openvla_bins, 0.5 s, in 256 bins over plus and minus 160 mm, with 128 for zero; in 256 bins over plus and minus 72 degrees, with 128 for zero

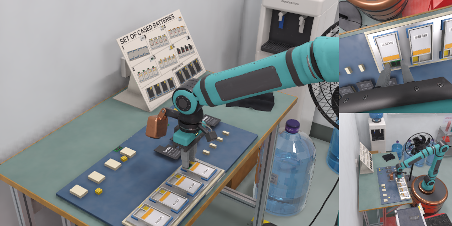R 58 145 1298, -1 85 52, -56 43 -71, 27. Camera 863, 0 -85 -53

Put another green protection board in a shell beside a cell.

126 76 198 129 99 110 63
